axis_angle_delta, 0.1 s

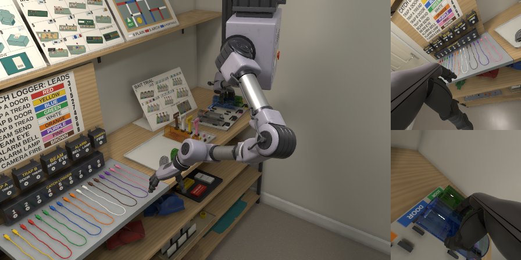R 263 -737 73, 0 0 -100, -19 -98 0, 50, tips 15 13 125, 23 77 126, 5 77 125, -13 77 122, -34 75 109. L 246 377 204, 0 0 -100, -100 0 0, 96, tips 15 12 123, 26 -105 124, 5 -106 125, -16 -106 122, -40 -102 103. Base. Camera -170 1392 1060, 25 -84 -49, -96 -28 -2

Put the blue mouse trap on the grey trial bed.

right position: 0.0 0.0 -1.6; rotation: -0.98 -0.17 0.04 0.4; gripper: 3.5; thumb: 0.0 1.7 -0.2; index: 0.0 -0.9 -0.1; middle: 0.0 -0.4 -0.1; ring: 0.0 -0.1 0.0; little: -0.2 -0.1 0.0
left position: 0.0 0.0 0.0; rotation: -0.89 0.45 0.04 0.1
